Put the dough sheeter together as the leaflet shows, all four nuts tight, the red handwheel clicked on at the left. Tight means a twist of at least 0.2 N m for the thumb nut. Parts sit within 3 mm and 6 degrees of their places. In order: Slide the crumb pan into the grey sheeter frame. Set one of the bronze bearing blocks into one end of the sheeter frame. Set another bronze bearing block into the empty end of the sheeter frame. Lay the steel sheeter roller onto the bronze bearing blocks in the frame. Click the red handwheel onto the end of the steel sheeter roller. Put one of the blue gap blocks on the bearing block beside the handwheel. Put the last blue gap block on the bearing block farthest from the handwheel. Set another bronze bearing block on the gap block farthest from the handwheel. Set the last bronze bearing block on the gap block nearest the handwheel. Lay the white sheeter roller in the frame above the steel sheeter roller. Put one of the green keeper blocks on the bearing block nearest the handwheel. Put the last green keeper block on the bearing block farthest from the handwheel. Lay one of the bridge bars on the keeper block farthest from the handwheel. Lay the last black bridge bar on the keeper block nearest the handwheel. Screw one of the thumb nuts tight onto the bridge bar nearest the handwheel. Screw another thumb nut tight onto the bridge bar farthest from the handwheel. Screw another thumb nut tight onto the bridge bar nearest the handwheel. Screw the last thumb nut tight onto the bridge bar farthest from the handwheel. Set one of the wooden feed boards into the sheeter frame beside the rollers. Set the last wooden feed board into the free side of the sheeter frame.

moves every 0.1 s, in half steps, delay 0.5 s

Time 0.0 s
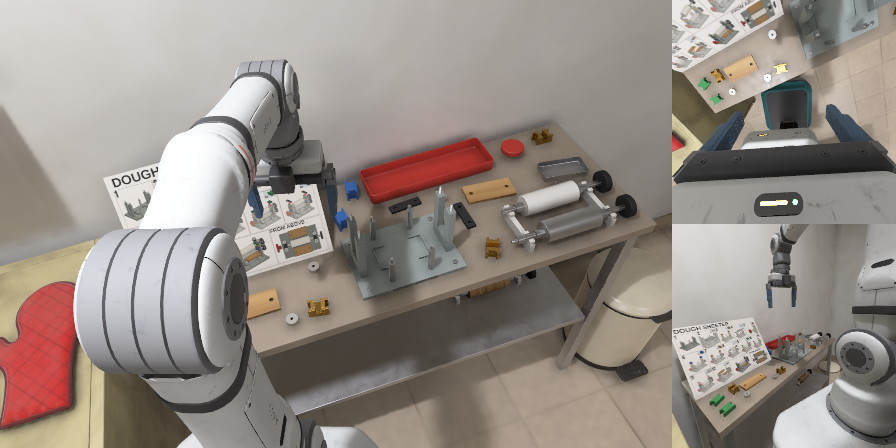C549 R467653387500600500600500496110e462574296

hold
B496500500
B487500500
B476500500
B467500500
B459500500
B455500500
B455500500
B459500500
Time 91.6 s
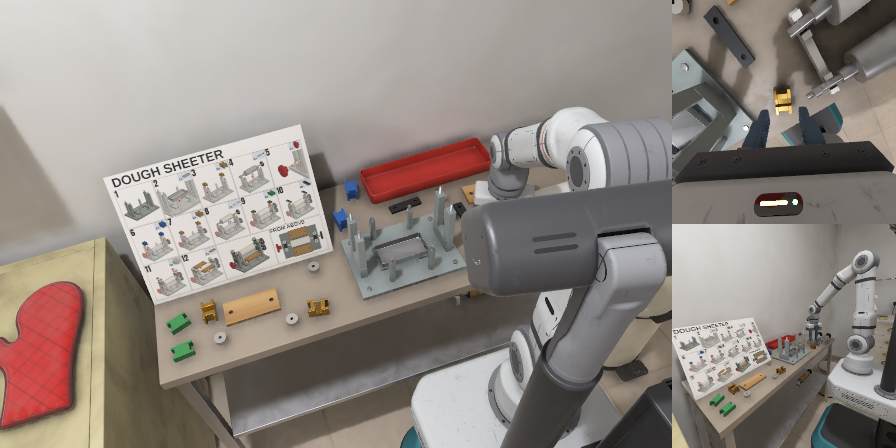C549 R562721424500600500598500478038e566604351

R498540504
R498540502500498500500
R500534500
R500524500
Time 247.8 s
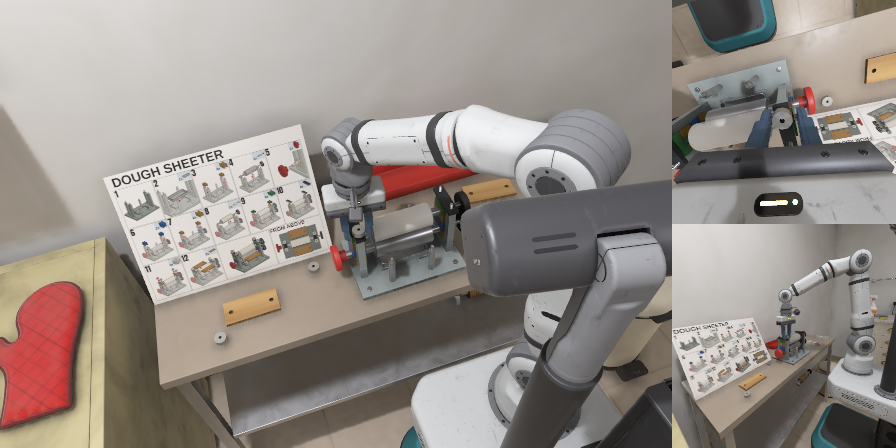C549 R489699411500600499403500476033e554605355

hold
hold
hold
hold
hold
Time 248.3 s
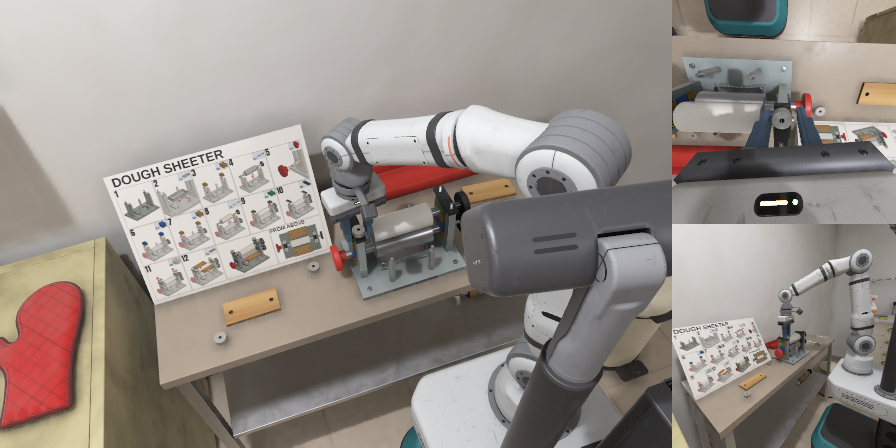C549 R489699411500600499409500459033e554605355

hold
R496500498500546502500
R496500498500594502500
R496500498500610500500
R496500498500612500500
R496500498500612502500
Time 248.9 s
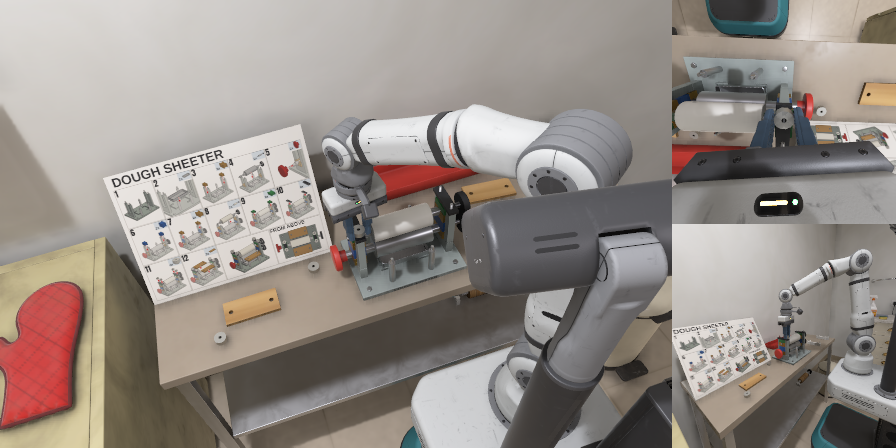C549 R490699411501600500409500459025e554605355

R496500498500612500500
R496500498500612500500
R496500498500612502500
R496500498500612502500
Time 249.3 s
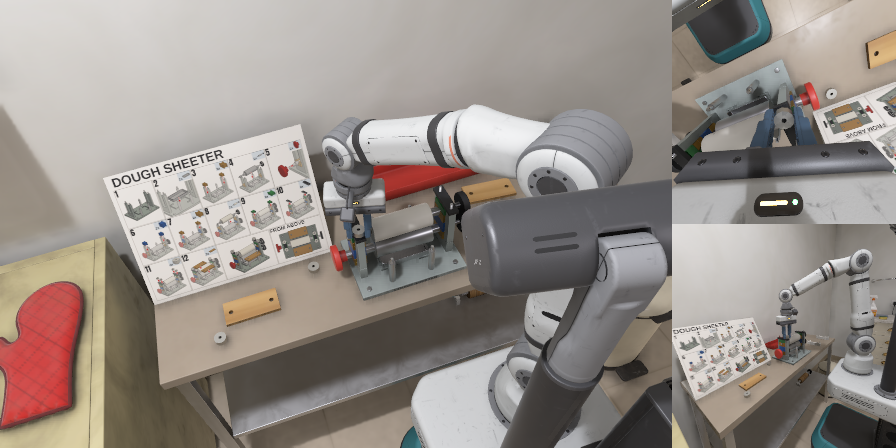C549 R490699411500600500401500512025e554605355

R496500498500612500500
R496500498500612500500
R496500498500612502500
R496500498500612502500
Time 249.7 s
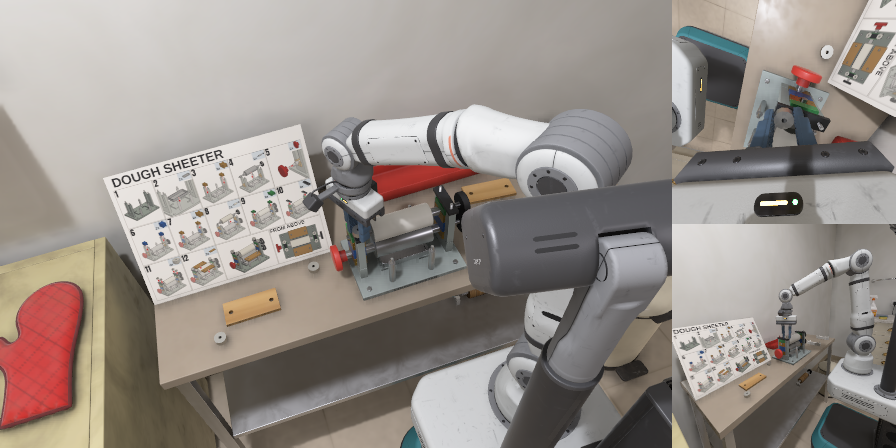C549 R490699411500600500442500582025e554605355

R496500498500612500500
R496500498500612500500
R496498498500612500500
R496498498500612500500
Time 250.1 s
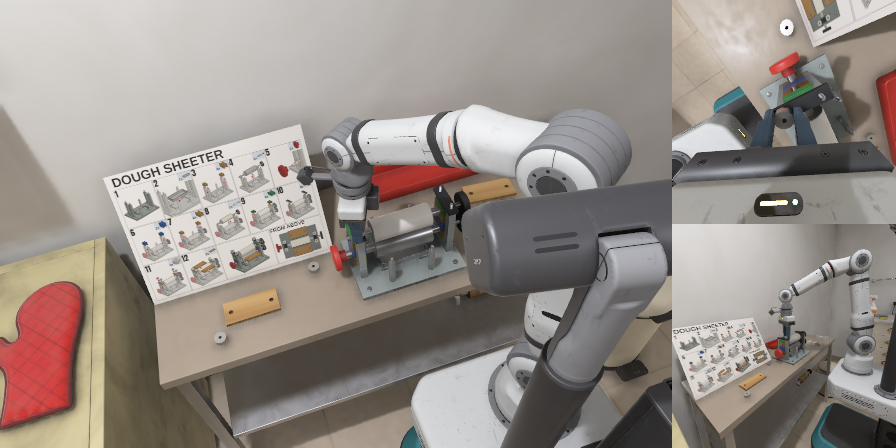C549 R490699411501600500522500598025e554605355

R496498498500612500500
R496498498500612500500
R496498498500612500500
R496498498500612500500
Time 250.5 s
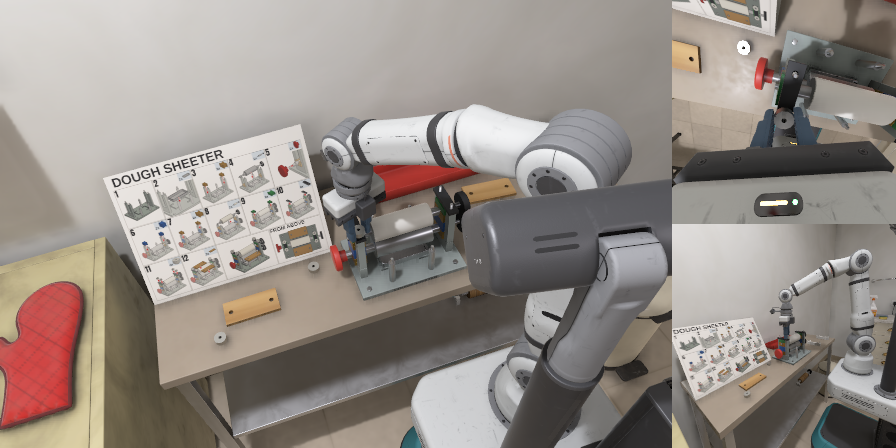C549 R490699411500600500592500540025e554605355

R496498498500614500500
R496498498500614500500
R496498498500612500500
R496498498500612500500
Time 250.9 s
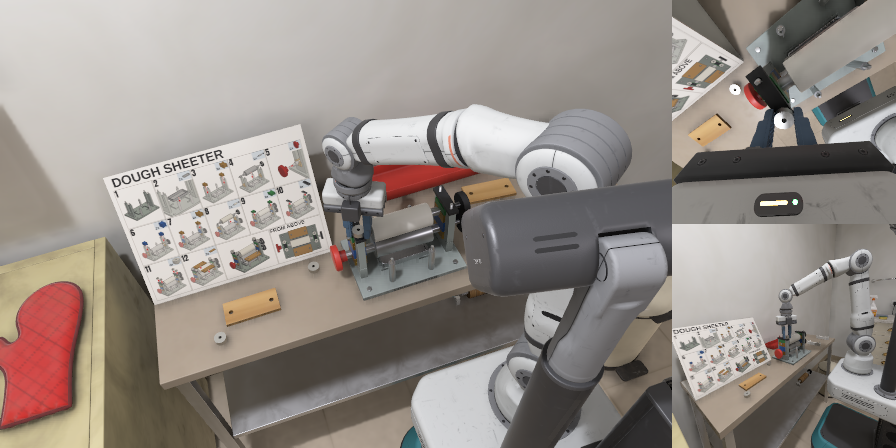C549 R490699411500600499595500469025e554605355

R496498498500604500500
R496498498500566500500
hold
hold
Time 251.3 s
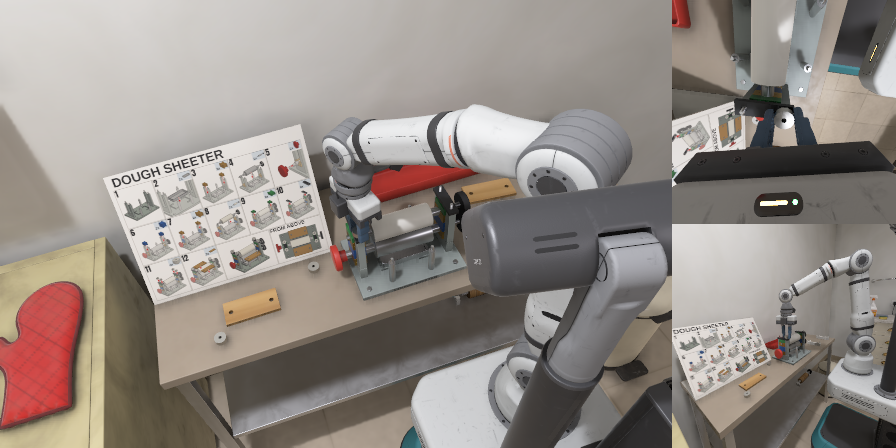C549 R490699411500600499540499408025e554605355

hold
R500500500
hold
hold
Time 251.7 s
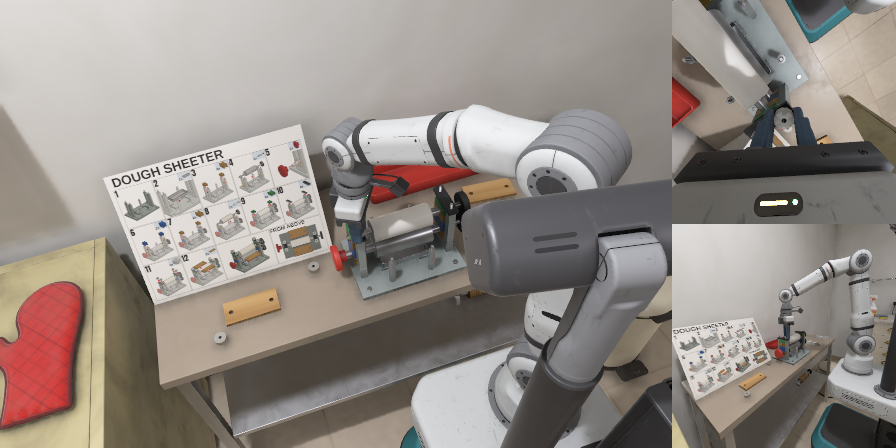C549 R490699411501600499473500404025e554605355

hold
R500500500500500500510
R500500500500500500508
hold
hold
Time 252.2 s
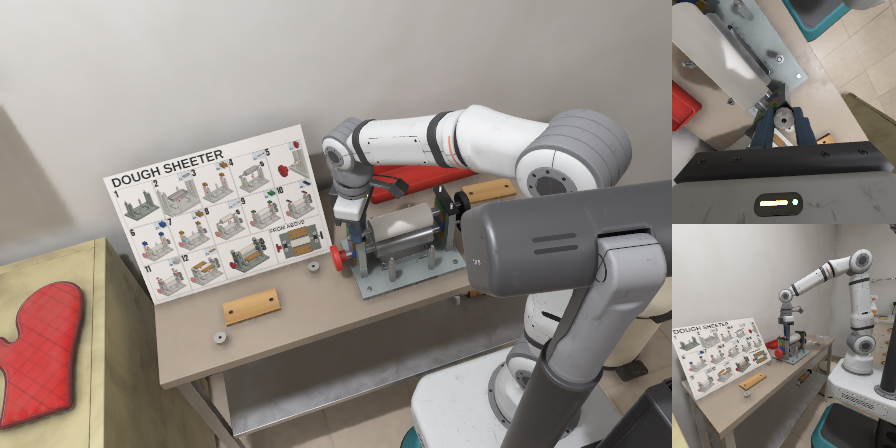C549 R490699411500600499471500404025e554605355

R498500498500484500500
R496498498500442502500
R496498500500404502500
R500498500500392500500
R500500500500390500500
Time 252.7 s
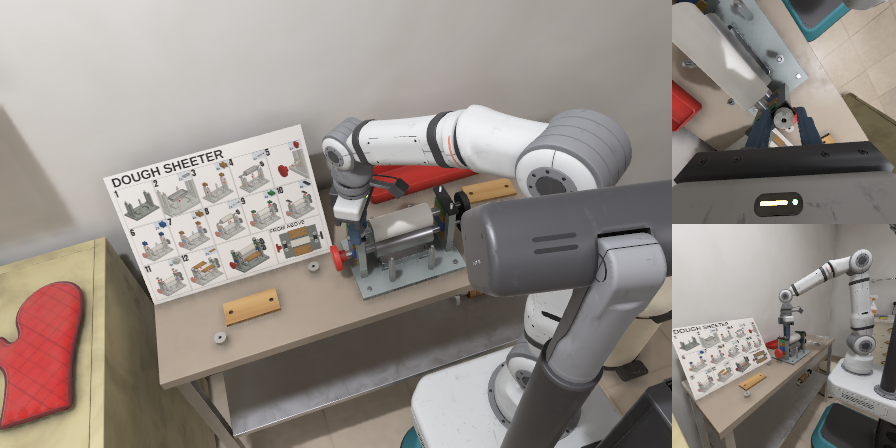C549 R490699411500600499471500404033e554605355

R500500500500390500500
R500500500500390500500
R500500500500388500500
R500500500500388500500
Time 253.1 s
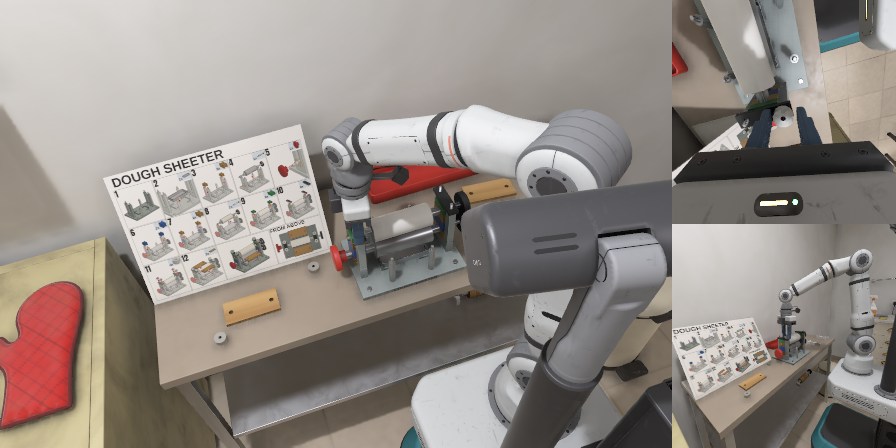C549 R489699411500600499521499402033e554605355

R500500500500390500500
R500498500500390500500
R500498500500390500500
R500500500500390500500
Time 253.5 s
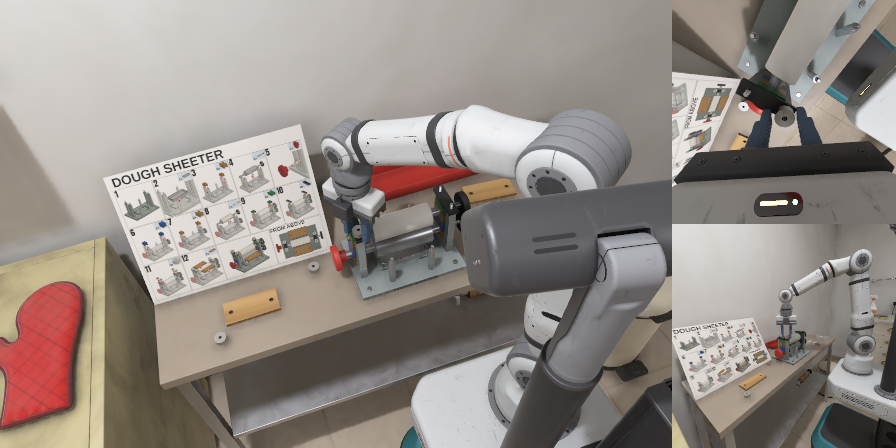C549 R489699411500600499591500459033e554605355

R500500500500390500500
R500500500500390500500
R500500500500390500500
R500500500500390500500
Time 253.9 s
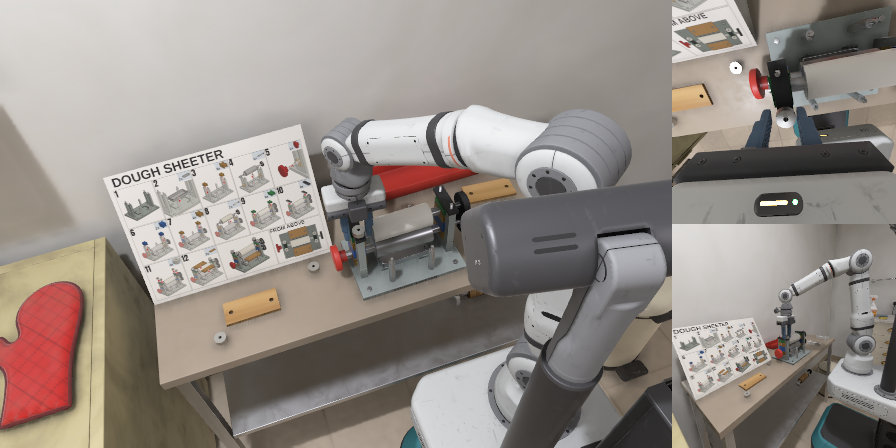C549 R489699411500600500595500531033e554605355

R500500500500388500500
R500500500500388500500
R500500500500390500500
R500498500500390500500
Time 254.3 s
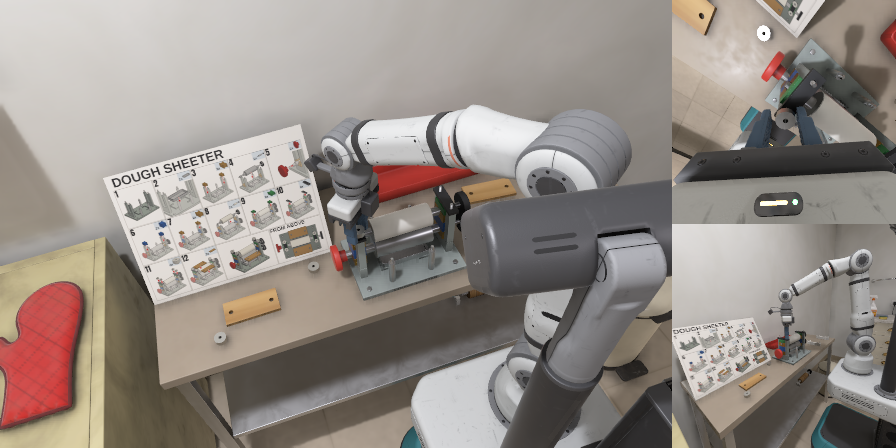C549 R489699411500600499542500591033e554605355

R500498500500390500500
R500500500500390502500
R500500500500390502500
R502500500500390500500
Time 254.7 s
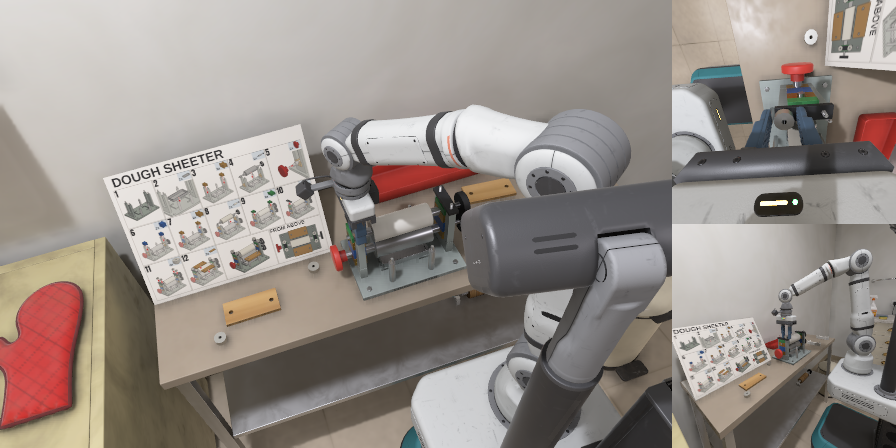C549 R489699411500600499460501592033e554605355

R502500500502390500500
R500500500500406500500
R500498498500448500500
hold
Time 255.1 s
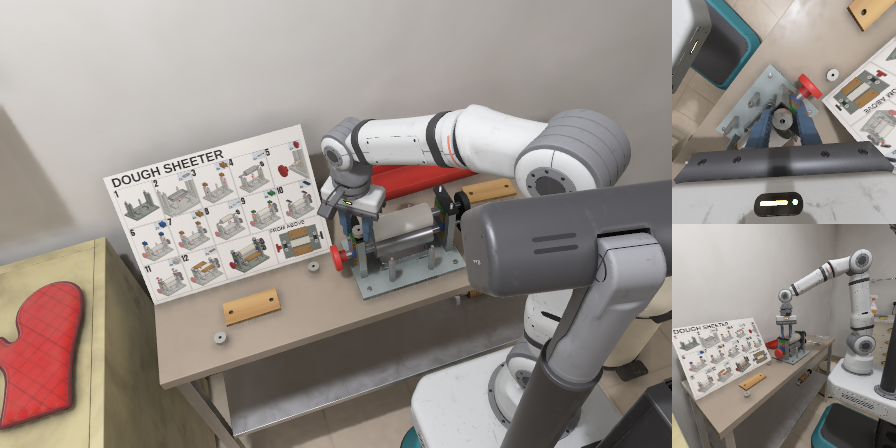C549 R489699411500600499405500532033e554605355

R500500500
R500500500500502500467
hold
R500500500500500500500
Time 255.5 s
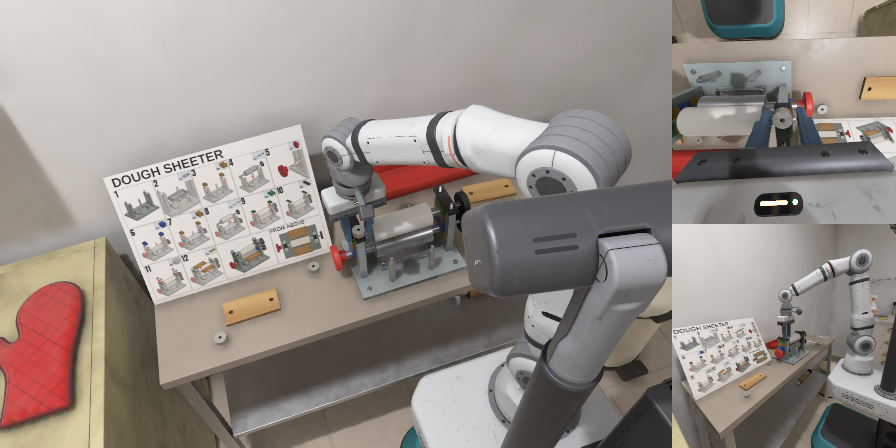C549 R489699411500600499409500459033e554605355

hold
hold
hold
hold
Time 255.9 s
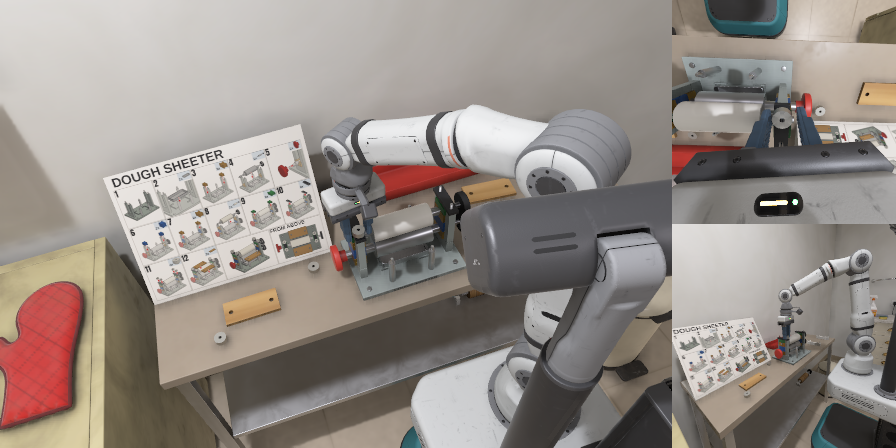C549 R489699411500600499409500459033e554605355

hold
R496500498500546502500
R496500498500592502500
R496500498500610500500
R496500498500612500500
R496500498500612500500
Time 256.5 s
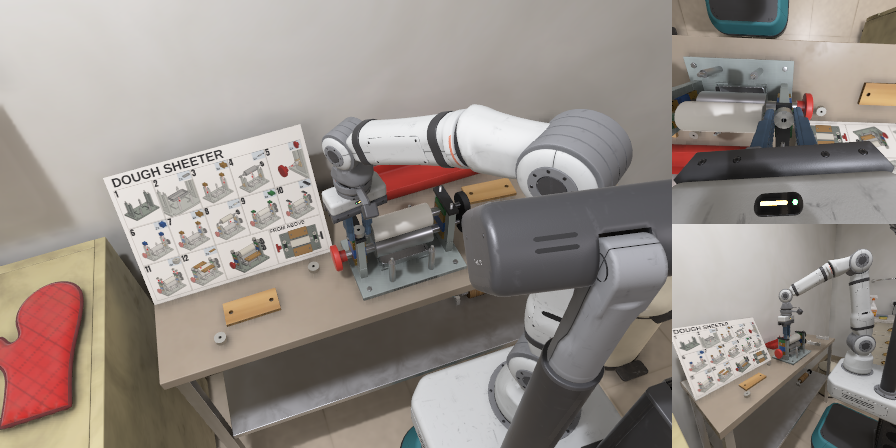C549 R490699411500600499409500459024e554605355

R496500498500612500500
R496500498500612500500
R496500498500612500500
R498500500500612502500
